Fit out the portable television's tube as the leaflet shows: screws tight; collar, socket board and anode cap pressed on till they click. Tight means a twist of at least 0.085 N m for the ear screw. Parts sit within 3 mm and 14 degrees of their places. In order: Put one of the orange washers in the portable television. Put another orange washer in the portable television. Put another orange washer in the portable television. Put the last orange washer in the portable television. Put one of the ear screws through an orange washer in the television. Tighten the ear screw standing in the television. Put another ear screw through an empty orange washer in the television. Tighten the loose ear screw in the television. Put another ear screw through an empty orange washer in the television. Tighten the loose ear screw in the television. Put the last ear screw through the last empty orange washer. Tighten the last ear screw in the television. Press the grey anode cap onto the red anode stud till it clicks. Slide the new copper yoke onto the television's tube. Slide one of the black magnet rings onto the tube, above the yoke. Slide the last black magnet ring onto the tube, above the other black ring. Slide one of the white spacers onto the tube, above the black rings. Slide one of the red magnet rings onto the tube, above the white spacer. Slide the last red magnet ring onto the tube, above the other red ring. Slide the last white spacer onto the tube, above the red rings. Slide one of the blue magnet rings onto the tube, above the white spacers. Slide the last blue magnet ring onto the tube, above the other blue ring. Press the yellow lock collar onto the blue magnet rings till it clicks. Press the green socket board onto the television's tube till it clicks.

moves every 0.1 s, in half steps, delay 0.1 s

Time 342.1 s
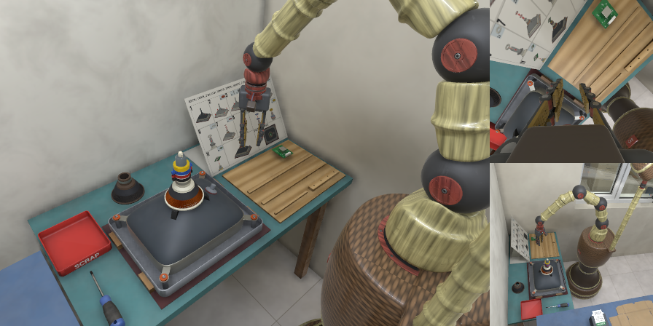C539 R516661483500600499600500497036e560518422

R568544582503456499500
R568544582503456499500
R568544582503458499500
R568544582503458499500
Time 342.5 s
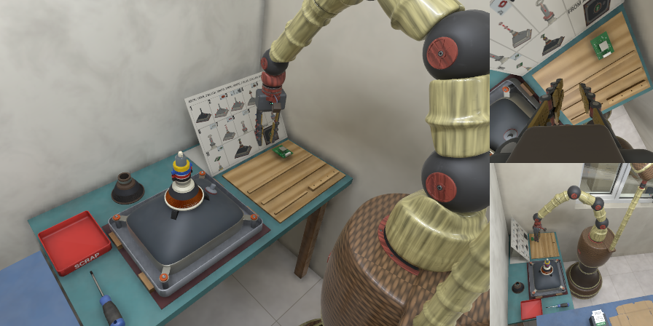C539 R530671500500600499596501527036e565527434

R566544581503456499500
R566544581503456499500
R561544577503458499500
R550548562503468499500
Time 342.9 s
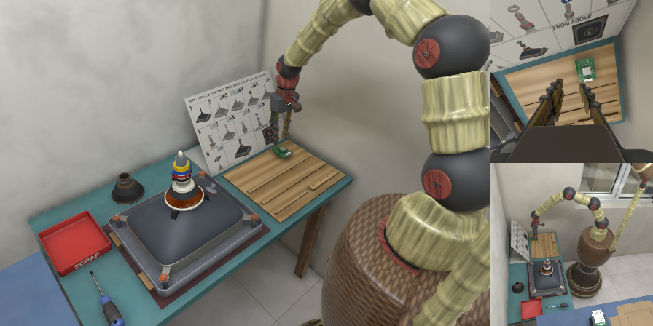C539 R544681516499600499584501555036e571538446

R536550543503476499500
R518544520
R506530506
R499514497
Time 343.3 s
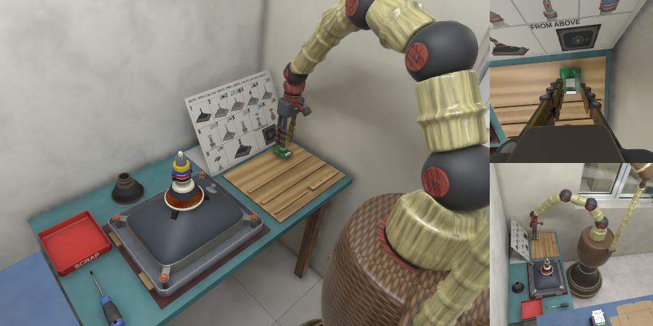C539 R549691522500600499577501564036e572546452

hold
hold
hold
hold
hold
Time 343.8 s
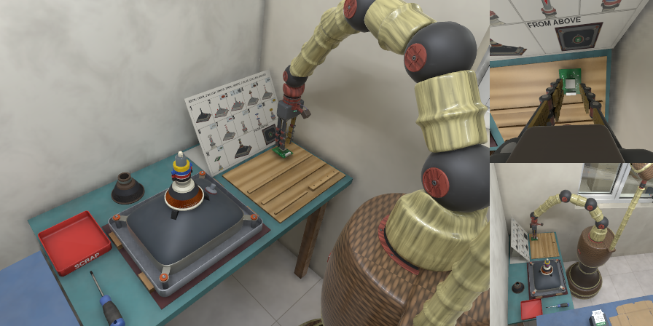C539 R549691522500600500577500563036e572546452

R498496496
hold
R499496494
hold
hold
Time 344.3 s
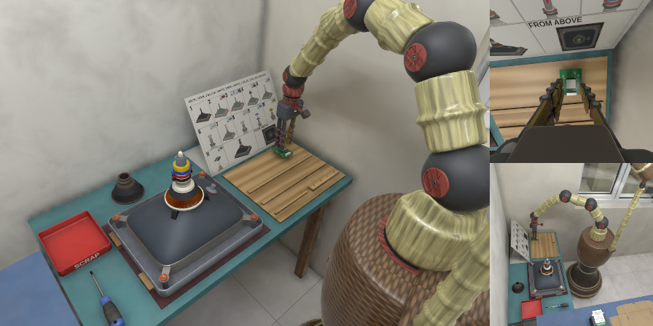C539 R548691522500600500577500563036e572546452

hold
R498514499
R497530501
R498536499
R500526500
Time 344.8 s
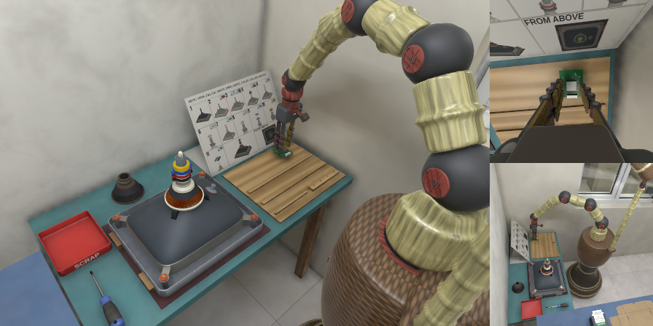C539 R548697522500600500577500563036e571550454

hold
hold
hold
R499498497500498500476
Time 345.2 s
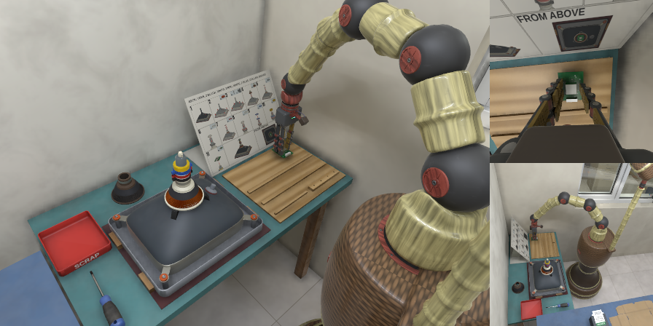C539 R548698522500600500577500563036e571551454

hold
hold
hold
hold
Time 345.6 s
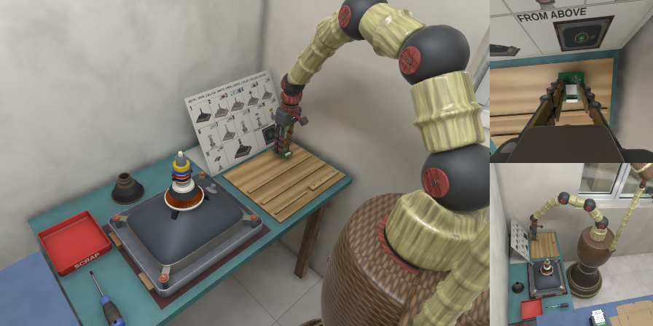C539 R548699522500600500577500564029e571552455

hold
hold
R501496498
hold
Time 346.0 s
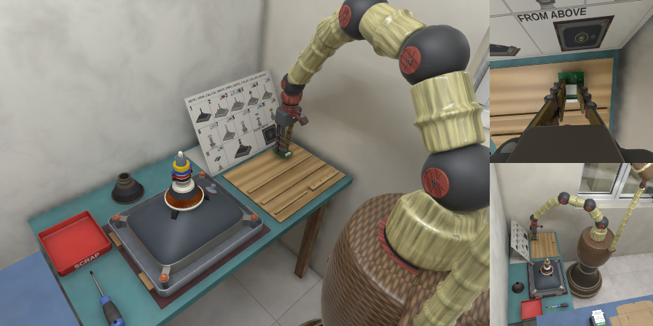C539 R548699522500600500577500564023e571552455

hold
R501476496
R495452489
R477430470
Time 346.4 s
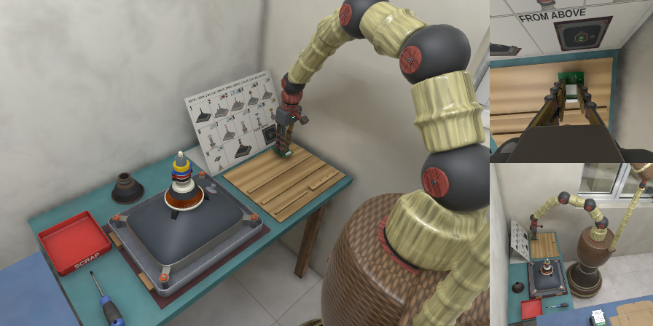C539 R548695522500600500577500564023e571548453

R458422448
R445424431
R439430425
R437436421498498499500
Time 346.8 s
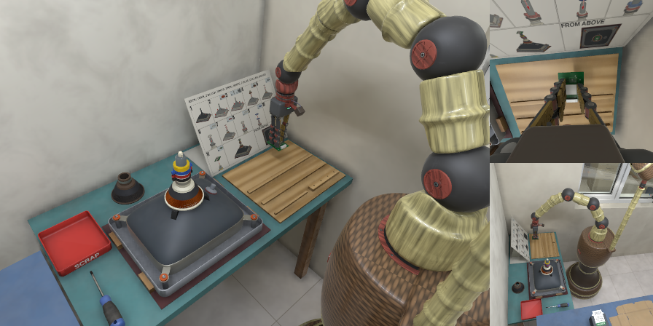C539 R536679508500600501577500564023e567535442

R434436422
R436434420
R436434420
R436434420
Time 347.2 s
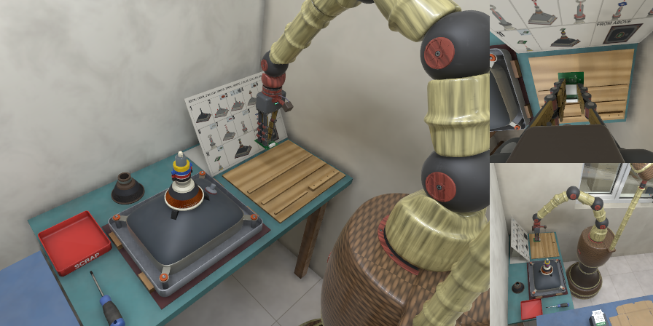C539 R523666492500600501576499565023e563524429

R436434420497498501500
R436434420
R437436421
R437436421
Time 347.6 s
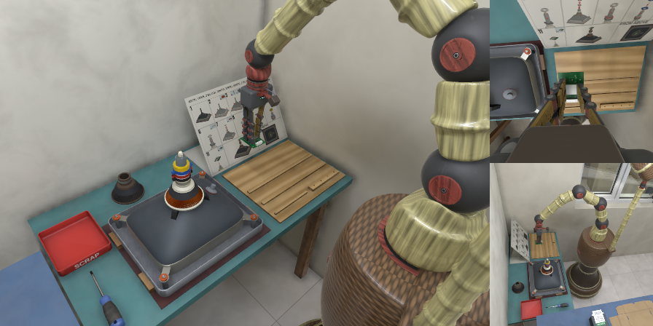C539 R511655479500600501576499565023e560515417

R436434423
R434434422499498502500
R434434422
R437434421
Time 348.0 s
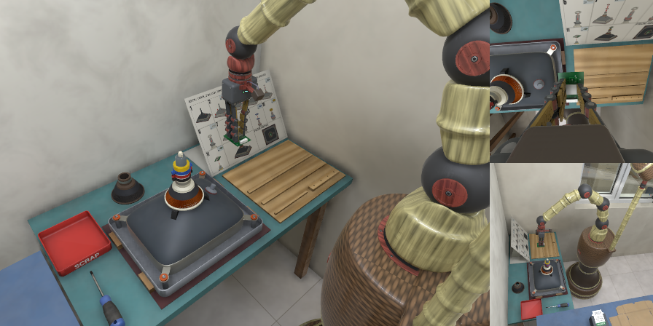C539 R496640461500600501575499566023e559508405

R437434421
R437436421497498501500
R436434423
R438436424
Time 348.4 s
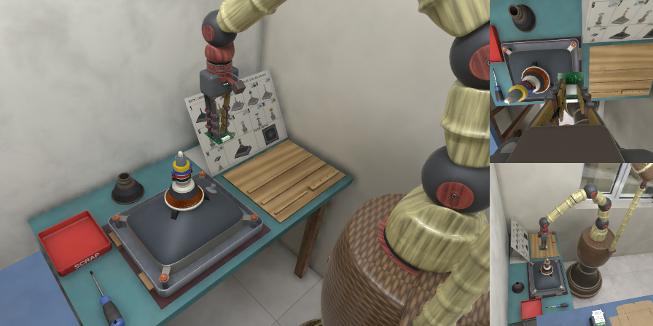C539 R484629447500600501574499567023e558504395

R436438423497500501500
R436442420
R436452420497498501500
R443476430
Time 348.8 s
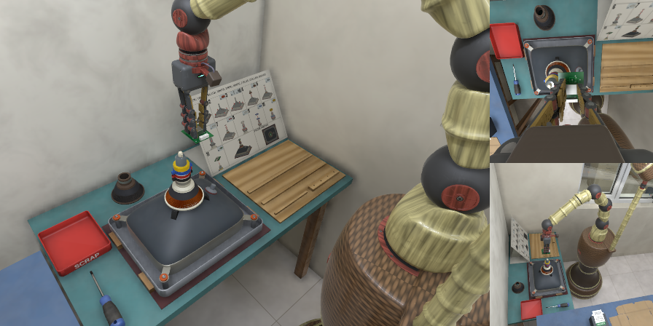C539 R469617430500600501574499567023e555502388

R456502444
R475520469
R491522489
R503514499
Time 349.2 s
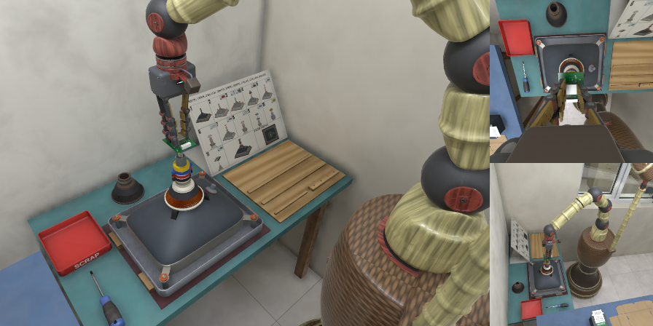C539 R464621424500600500574500567023e551504386

hold
hold
hold
R503498499
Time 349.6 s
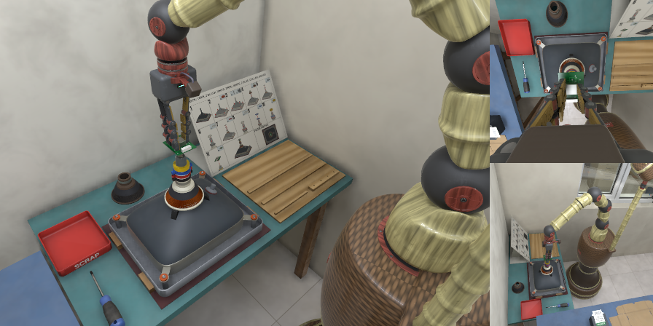C539 R464622424500600500574500567023e551504386

hold
R504498501
R505498503
hold
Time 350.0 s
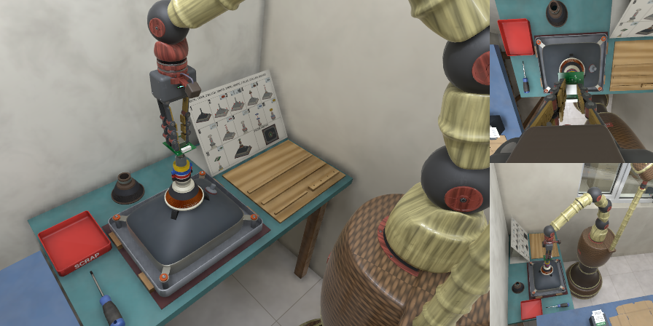C539 R464622424500600500574500567023e551504386

hold
hold
R506504499
R506512499
R504516501
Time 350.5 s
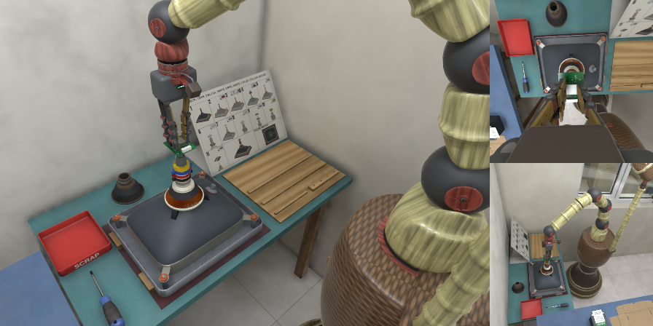C539 R465624424500600500574500567023e550504387

R504512501
R504506501
R506502499
hold
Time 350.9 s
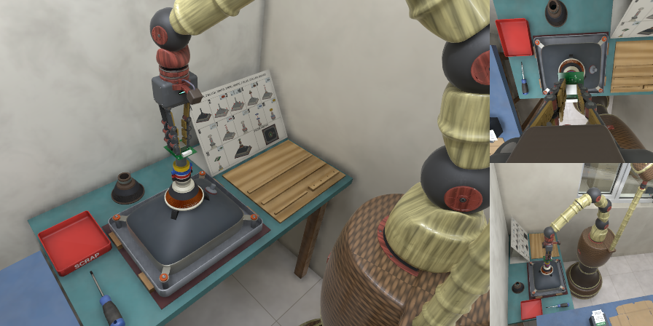C539 R464626424500600500574500567023e550505387

hold
R506502499
R506506499
R506510499
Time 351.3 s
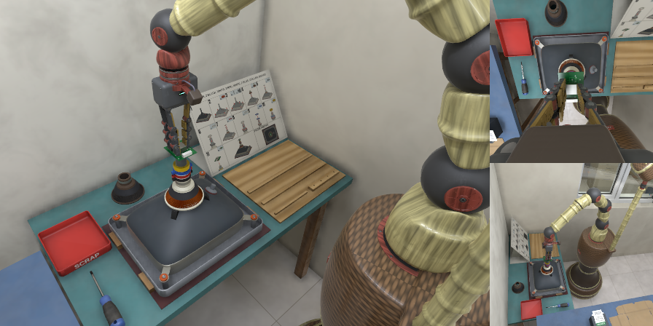C539 R464627424499600500574500567023e549505387

R506512499
R506516499
R506520499
hold
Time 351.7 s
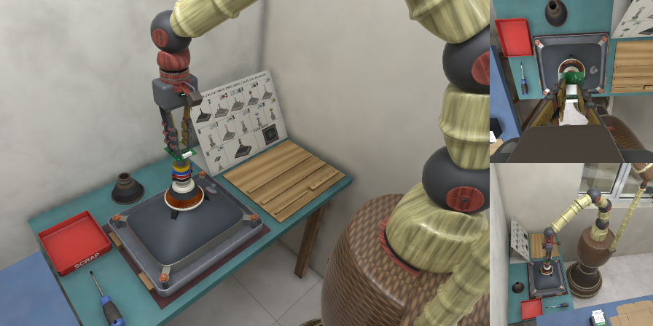C539 R464627424500600500574500567023e549505387

hold
R508510498
R508502498
R508496498
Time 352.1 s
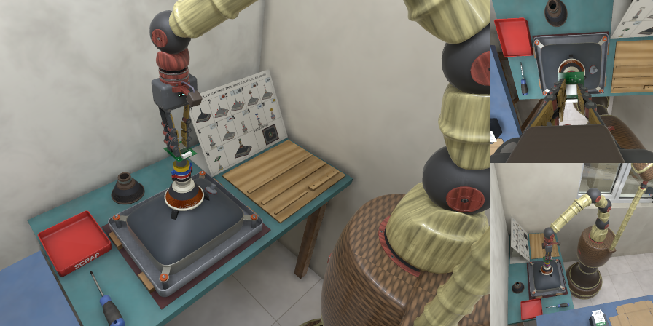C539 R464627424500600500574500567023e549505387

R508492498
R508490498
hold
hold
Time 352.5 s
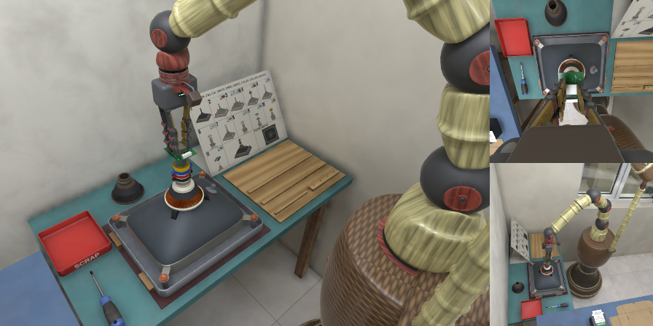C539 R464627424500600500574500567023e550505387

R507494497
R507496497500500500516
hold
hold
hold
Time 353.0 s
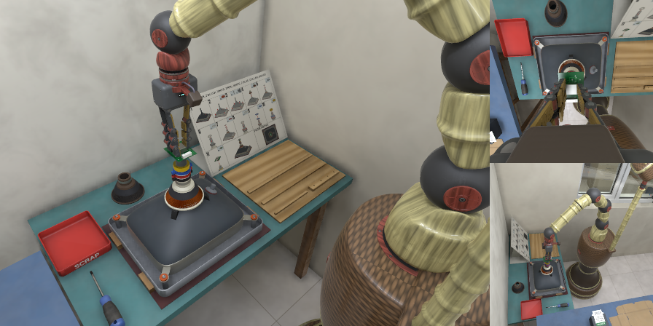C539 R464627424499600500574500567023e549505387

R506498499
hold
hold
R502496501
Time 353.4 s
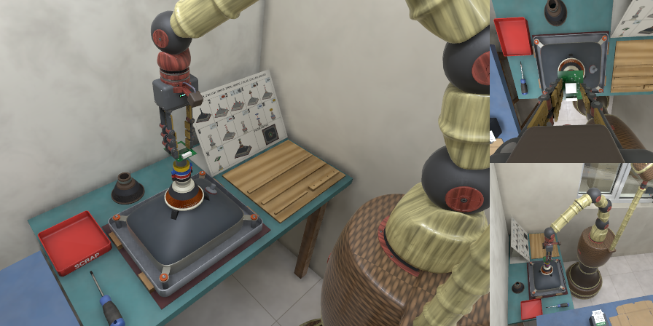C539 R465627424500600500574500567039e549505387

hold
R504496501500500500500
hold
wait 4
R503494499
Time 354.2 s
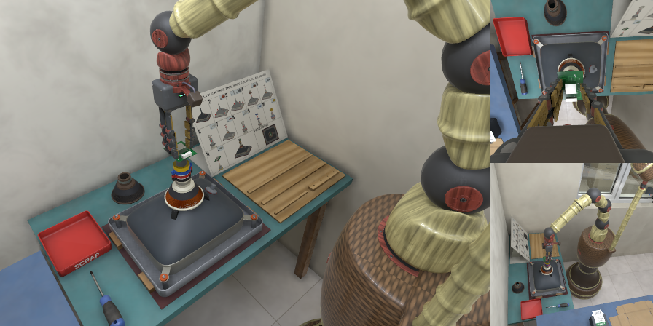C539 R465627424500600500574500567039e549505387

hold
hold
hold
R504474501
R509450497
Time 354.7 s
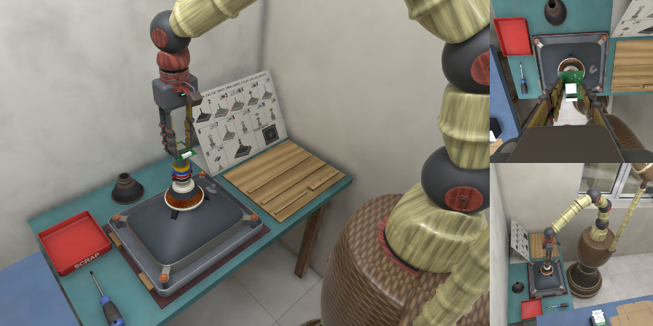C539 R465626424500600500574500567039e550505387

R533430486
R565434472500500500540
R591452462500500500540
R604476457498500499540
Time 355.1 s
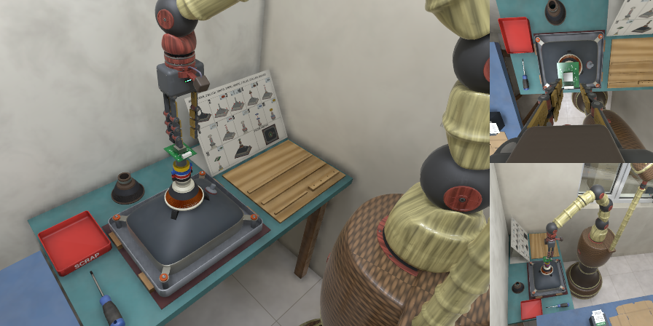C539 R473614420499600501574500567039e563497381

R604490457498500499540
R593492459498500499540
R572494469499500497540
R549496480499500497540
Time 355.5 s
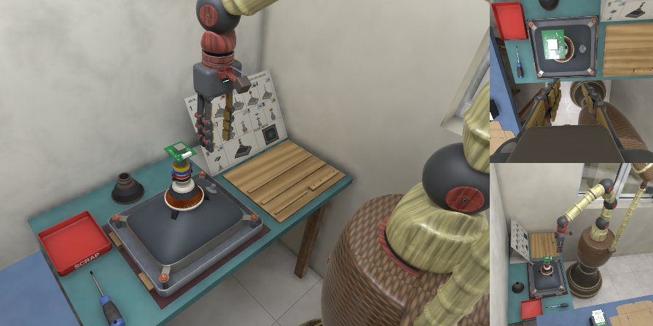C539 R493612411499600500574501567055e579491374

R524496492499500497540
R509498497498500499540
R503498499498500499533
hold
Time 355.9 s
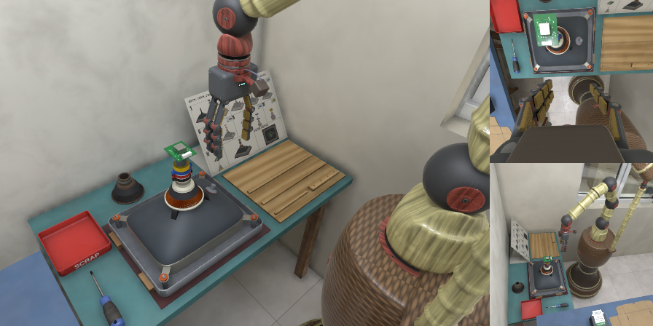C539 R497612410500600500574500568090e581491373

hold
hold
hold
hold
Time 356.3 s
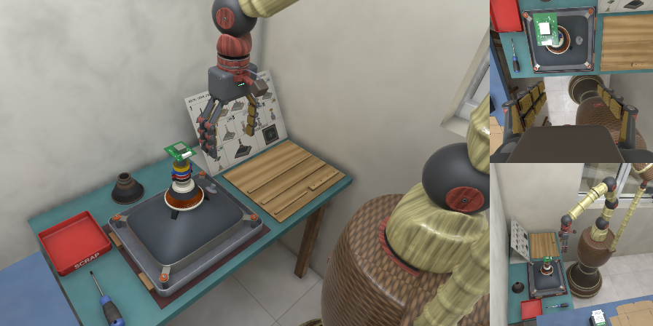C539 R497612410500600500574500567110e581491373

hold
hold
hold
hold
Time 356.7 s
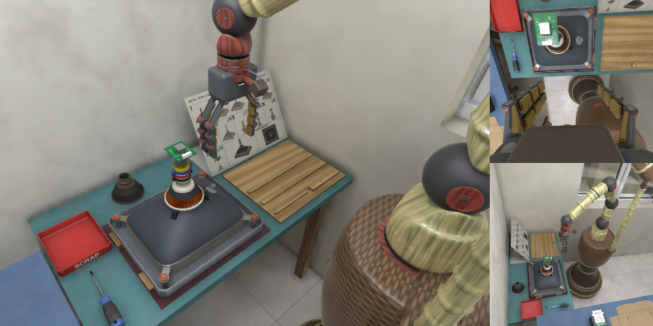C539 R497612410500600500574500567110e581491373

hold
hold
hold
hold
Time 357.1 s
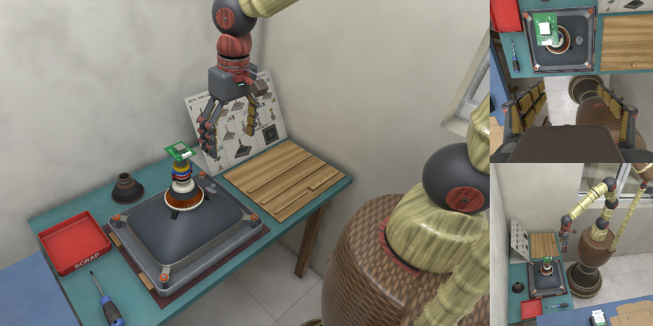C539 R497612410500600500574500567110e581491373

done
